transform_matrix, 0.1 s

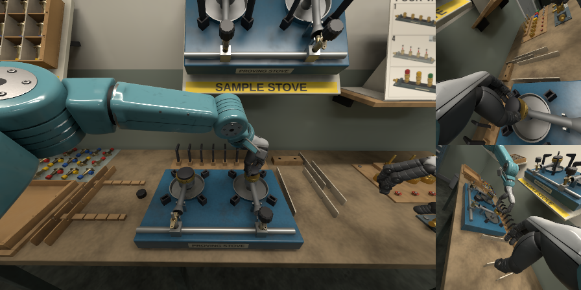R 406 -386 183, 18 20 -96, 64 72 27, 45, tips 15 17 124, 22 76 125, 4 77 125. L 548 -110 138, 1 -2 -100, -70 71 -2, 32, tips 15 -21 124, 21 -68 125, 4 -69 125. Base. Head 0 33. Camera 212 0 438, 84 0 -54, 0 -100 0
right matrix: -0.745 0.643 0.180 0.406 0.667 0.718 0.196 -0.386 -0.003 0.266 -0.964 0.183; gripper: 0.045; thumb: 0.015 0.017 0.124; index: 0.022 0.076 0.125; middle: 0.004 0.077 0.125
left matrix: -0.713 -0.701 0.009 0.548 -0.701 0.713 -0.024 -0.110 0.011 -0.023 -1.000 0.138; gripper: 0.032; thumb: 0.015 -0.021 0.124; index: 0.021 -0.068 0.125; middle: 0.004 -0.069 0.125
base: 0.000 0.000 0.000
head: 0.000 0.571

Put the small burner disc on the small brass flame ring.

right matrix: -0.745 0.643 0.180 0.406 0.667 0.719 0.196 -0.386 -0.003 0.266 -0.964 0.183; thumb: 0.015 0.016 0.124; middle: 0.004 0.078 0.125
left matrix: -0.714 -0.700 0.009 0.548 -0.700 0.713 -0.025 -0.110 0.011 -0.025 -1.000 0.130; gripper: 0.018; thumb: 0.017 -0.036 0.122; index: 0.021 -0.058 0.122; middle: 0.004 -0.065 0.124
head: -0.002 0.572
